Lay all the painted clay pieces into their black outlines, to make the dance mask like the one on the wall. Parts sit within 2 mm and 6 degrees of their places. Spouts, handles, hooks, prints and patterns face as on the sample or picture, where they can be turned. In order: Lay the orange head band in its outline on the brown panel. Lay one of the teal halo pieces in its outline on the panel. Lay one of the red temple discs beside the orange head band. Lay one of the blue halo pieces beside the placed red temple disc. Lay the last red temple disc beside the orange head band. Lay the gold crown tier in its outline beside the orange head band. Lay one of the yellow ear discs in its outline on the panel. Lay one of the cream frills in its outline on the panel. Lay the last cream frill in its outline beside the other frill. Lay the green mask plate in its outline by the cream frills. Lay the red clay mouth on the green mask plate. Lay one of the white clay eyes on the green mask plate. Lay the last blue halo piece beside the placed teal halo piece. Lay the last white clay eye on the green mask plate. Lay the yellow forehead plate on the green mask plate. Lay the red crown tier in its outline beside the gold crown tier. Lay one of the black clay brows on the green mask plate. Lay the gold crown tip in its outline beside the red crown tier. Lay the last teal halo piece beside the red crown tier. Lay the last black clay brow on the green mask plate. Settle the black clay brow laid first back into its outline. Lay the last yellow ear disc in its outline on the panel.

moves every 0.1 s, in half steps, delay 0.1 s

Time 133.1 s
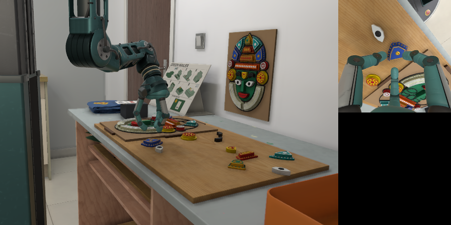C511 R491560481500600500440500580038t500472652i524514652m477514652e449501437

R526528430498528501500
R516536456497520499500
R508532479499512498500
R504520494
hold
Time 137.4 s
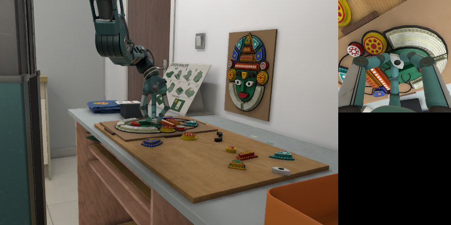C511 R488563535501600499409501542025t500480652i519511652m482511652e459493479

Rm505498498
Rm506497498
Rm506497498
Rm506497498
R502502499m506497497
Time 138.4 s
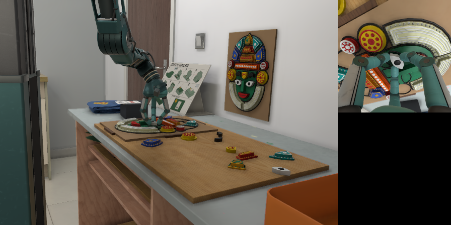C511 R488567536499600499409499540025t500480652i519511652m481511652e460493480

R500506500m506498498
Rm506498498
Rm506498498
Rm506498498
Rm506498497
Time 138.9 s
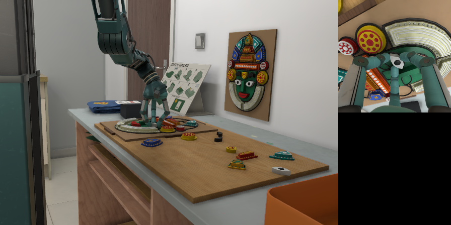C511 R488568536499600500409499540025t500480651i518511652m481511652e460493481

Rm506498497
R502498499502498504500m506498498
R503496501501498508500m506498498
R503498501501500508500m506498498
R501502502i493497497m506498498
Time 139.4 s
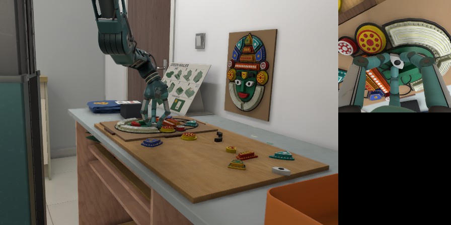C511 R488567536495600500408495540025t500480652i518511652m481511652e461493480

R500504500i493497497m506498498
Ri493497497m506498498
Ri493497497m506498498
Ri493497497m506498498
Ri493497497m506498498
Ri493497497m506498498
Rt500502499i495498497m505499498
Rt500501500i498499500m502500500
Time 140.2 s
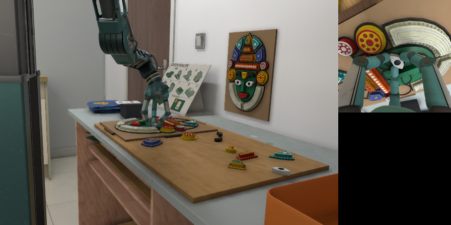C511 R488568536495600500408495540025t500480652i518511652m481511652e461493480

Rt500499500i501500500m499500500
Rt500498500i501501500m499501500
Rt500498500i501501500m498501500
Rt500498500
Rt500498500i501501500m498501500
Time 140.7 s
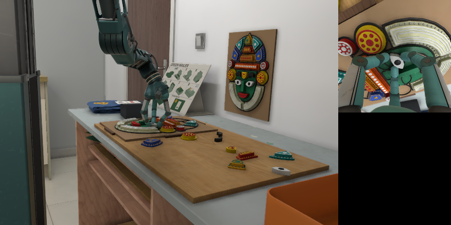C511 R488568536495600500408495540029t500478652i520512653m480512652e461493480

Ri502501500
R500498500t500497500m498501500
R500492500t500497501i502501500
R500486500
R500474500
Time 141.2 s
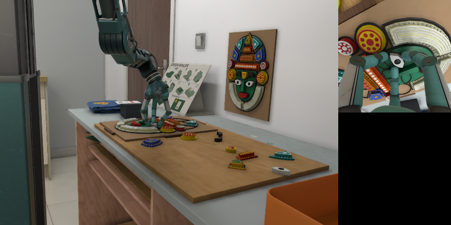C511 R488566536495600500408495540035t500474652i523513653m478513652e461493480

R499464494t500497500i503501500m497502500
R499468477501496497500t500493500i506504500m493504501
R499480452500492496500t500493500
R499492422498490496500m496502500
R500496404499488498500
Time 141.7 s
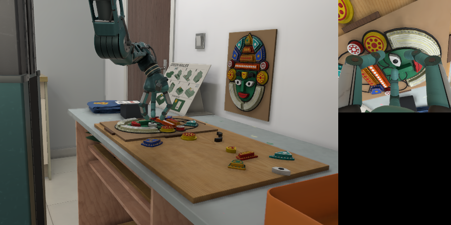C511 R488560527497600500407497536049t500467653i528516653m471517653e458497469

R499500392499488498500
R499500387500490496500
R498504385500494496500
R497508392498496496500
R499522411
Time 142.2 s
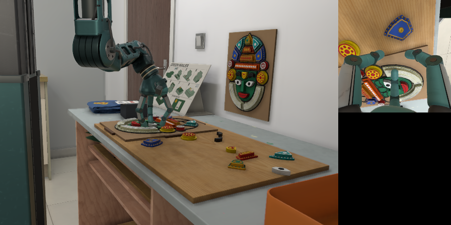C511 R487560498500600500404500528050t500466653i529517653m471517652e451501440

R500532435
R499532463
R499524483500502500500
R500514496
hold
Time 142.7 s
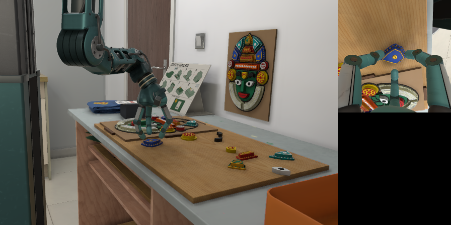C511 R487567488500600500404500529050t500466653i529517653m471517652e448500432

hold
hold
R500508500
R501516502
R501518502
R501514502t500503500i497498500m502499500
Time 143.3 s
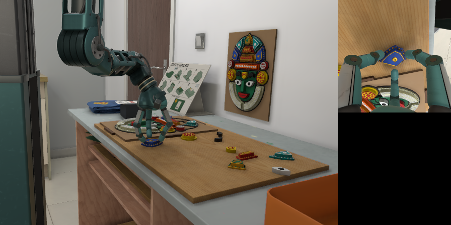C511 R487569488500600500404500529050t500466653i529517653m471517652e448500432

R500510500t500505500i495497500m504498500
R500506500t500505500
Rt500505500i495497500m504498500
Rt500504500m504498500
Rt500503499i495497498m504498499
Rt500505497i492495496m507496497
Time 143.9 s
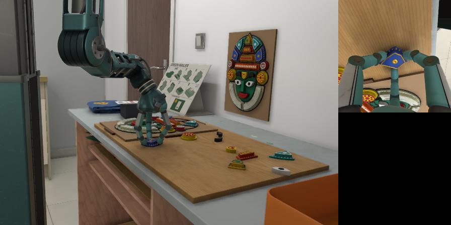C511 R487571488500600500404500529040t500472653i525514653m475514653e448500433

hold
Rt500505498m506497498
Rt500504499
hold
hold
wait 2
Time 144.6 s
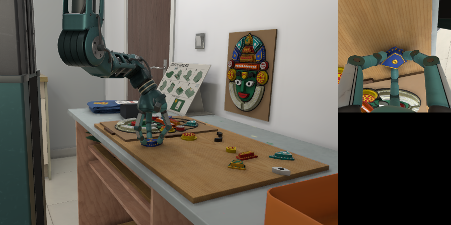C511 R487571488500600500404500529039t500472652i525514653m475514652e448500433

R500492500
R500484500
R500478500
R499478498
R498484501
hold
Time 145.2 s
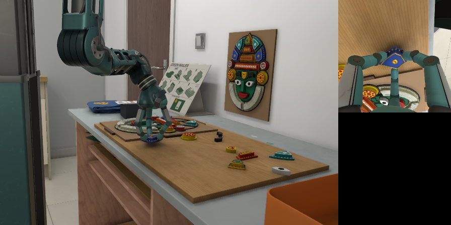C511 R487567488500600500404500529039t500472652i524514652m475514652e448500432

R500498500
hold
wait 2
R500498500e499514498
Re499526498
Re499534498
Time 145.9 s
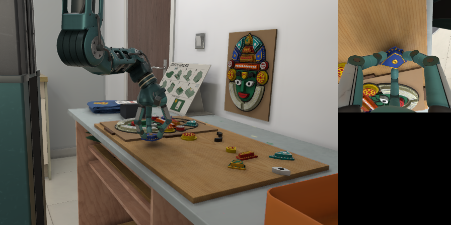C511 R487566488500600500404500529039t500472652i524514652m475514652e448503431

Re499534498
R500500500e500534500
Re501532502
Re501526502
R500500500i494496498m506497498
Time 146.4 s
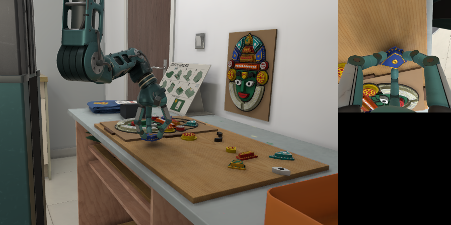C511 R487566488500600500404500529039t500472652i524514652m475514652e448511431

hold
hold
hold
R502490506
R508478514
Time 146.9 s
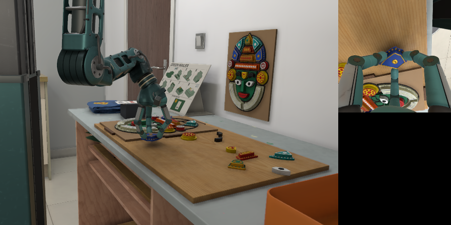C511 R487566488500600500404500529039t500472652i524514652m476514652e448512431

R522472536500502500500
R534474559500506500500
R546484580500510500500
R553494592499512498500
R556498598499512498500
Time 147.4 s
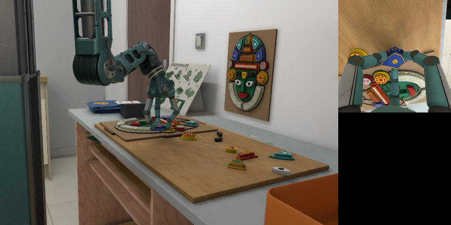C511 R497561505500600500406500535039t500472652i524514652m476514652e455512451

R555498596500512500500
R551498591500512500500
R549498588500512500500
R547500582502512499500
R544500577502512499500
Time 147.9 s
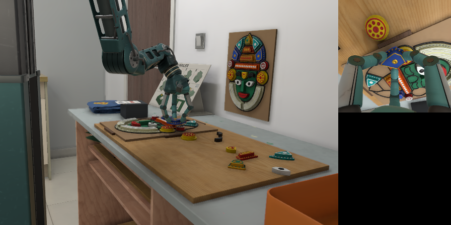C511 R510560529500600499411500545039t500472652i524514652m476514652e467504477

R538506567502510499500
R533510556500508500500
R523514538500506500500
R515514524502506499500
R506516513
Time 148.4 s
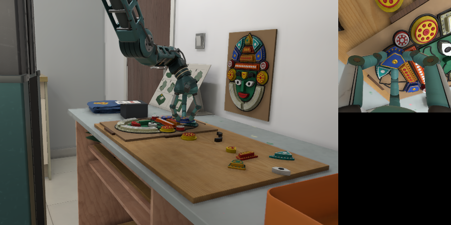C511 R518563542500600500414500551039t500472652i524514652m476514652e475494492

R502512506
R501506502
hold
hold
Rm507496497
hold
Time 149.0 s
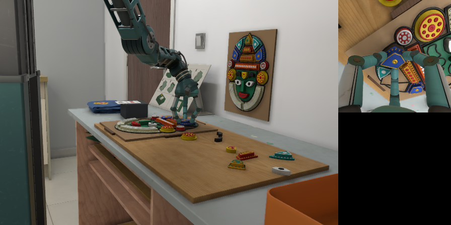C511 R518565543500600500414500552039t500472652i524514652m476514652e476492494

R500506500501502502500
R499514498
R499516498501502502500
R500514500
R501510502
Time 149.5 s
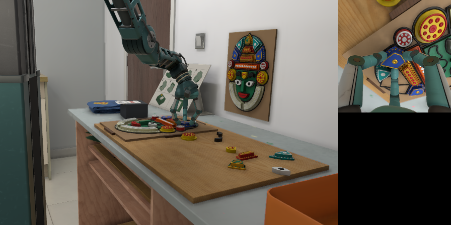C511 R518568543499600500415499553038t500472652i524514652m476514652e477492494

hold
R500502500
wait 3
Rt500502499i497498499m503498499
Rt500501500i499500500m501500500
Rt500499500i501501500m499500500
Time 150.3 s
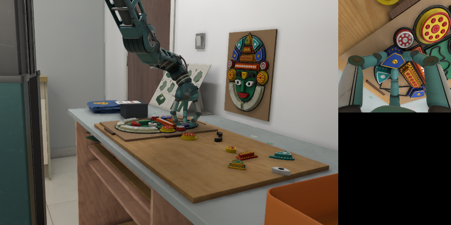C511 R518569543499600501415499553039t500472652i524514652m475514652e477491495

Rt500498500i502501500m499501500
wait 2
Rt500499500m499500500
R500498500
R500496500t500498500i502501500m499501500
R500492500
R500482500m499501500
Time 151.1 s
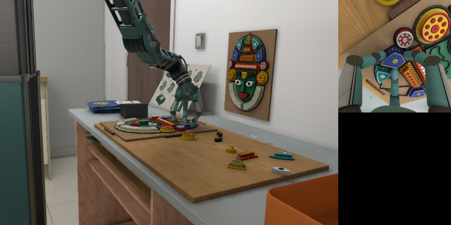C511 R518569543499600501415499553044t500469652i526515652m474515652e477491495

R500472500t500499500
R505466491t500504500i496498500m504498500
R511468476498498501500m504498500
R524474450498496501500t500504500
R539484424499492498500i497498499m502499499
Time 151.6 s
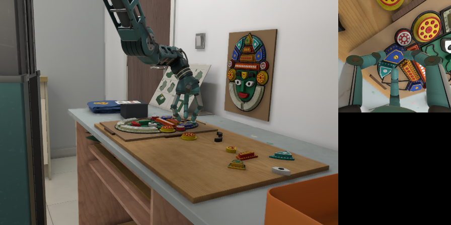C511 R520561540499600500415499552040t500472652i525514652m476514652e476496489

R549494402499492498500t500505499i493496498m506496498
R553500392500492500500t500501500i499499500m501499500
R555500391500492500500t500503499i496498499m504498499
R555500391499492498500t500498501i503502502m497502502
R555500391499494498500i503502501
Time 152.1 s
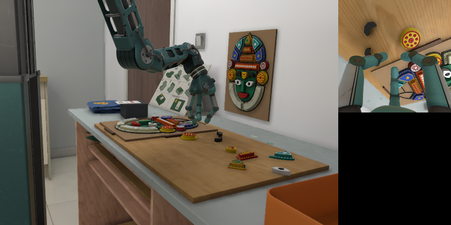C511 R533559513499600500411499546031t500475652i520512651m479512651e475505469

R553502392499496498500i503502501
R555500391499496498500
R555500391497496499500
R554500389497496499500
R555500391500496500500
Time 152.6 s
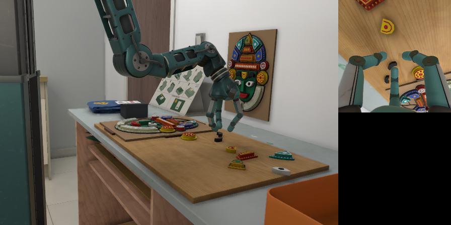C511 R548560484500600500409500542037t500473653i523513653m477513653e476508457

R555500391500494500500
R555500391499494498500
R555500391499492498500
R555500391499492498500
R554502394499492498500
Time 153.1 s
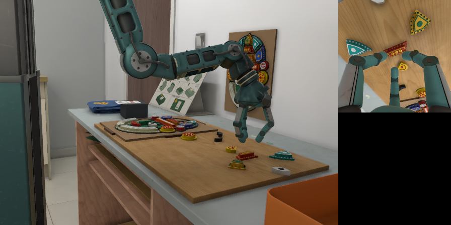C511 R563560455500600500407500536037t500473653i523513653m477514653e483507449

R550508395499490498500
R544516411500490500500
R532530434498492501500
R520534461
R508528483499498498500
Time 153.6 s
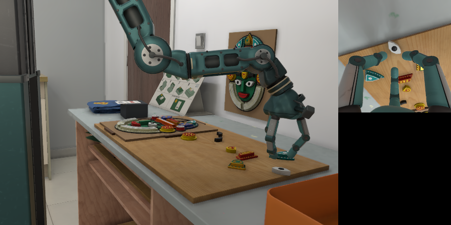C511 R574565433499600500404499529037t500473653i523513653m477514653e492503441

R503516497
hold
hold
R500500500
hold
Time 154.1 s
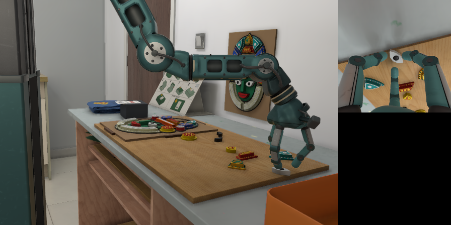C511 R575567432500600500404500529037t500473653i523513653m477514653e492503441

R500506500
R500512500
R500516500
R500516500
R500514500t500505500i495497500m505497500
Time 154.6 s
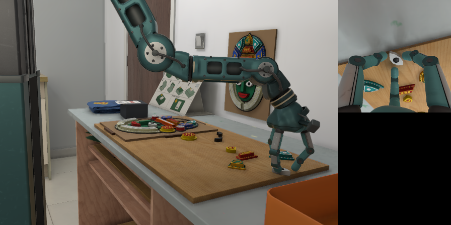C511 R574571431500600500404500529037t500473653i523513653m477514653e492503441

R500508500
R500504500t500505500m505497500
Rt500505500i495497500m505497500
Rt500504499i496497498m505497498
Rt500504498i495497497m506497497
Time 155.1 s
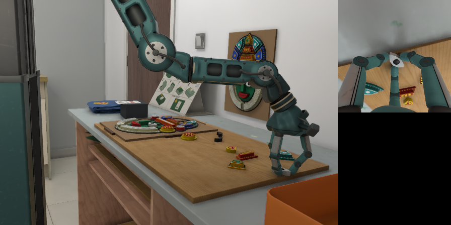C511 R574572431500600500404500529026t500479653i518511653m482511653e493502441

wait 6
R501500502
hold
hold
hold
R500492500
R500484500
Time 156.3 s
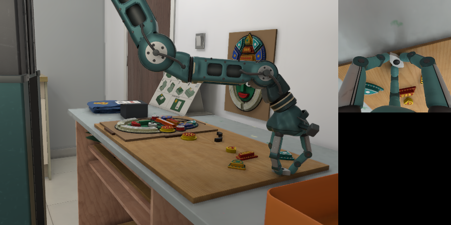C511 R575572432500600500404500529025t500479652i518510652m482510652e493502441

R497470503
R492460508500506500500
R483460521500522500500
R468468538500540500500
R457480556500556500500
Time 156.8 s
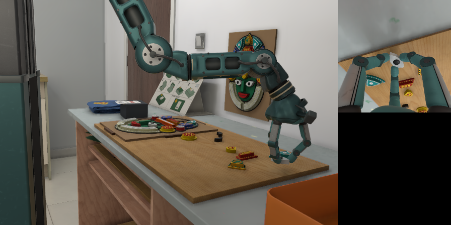C511 R572563435500600500408501538025t500479652i518510652m482510652e489504444

R448490566500566500500i495497498m506497497
R444494572502572495500t500504499i494497498m507497497
R440496574505574487500t500504498
R440498572509572476500
R441496569516568467500
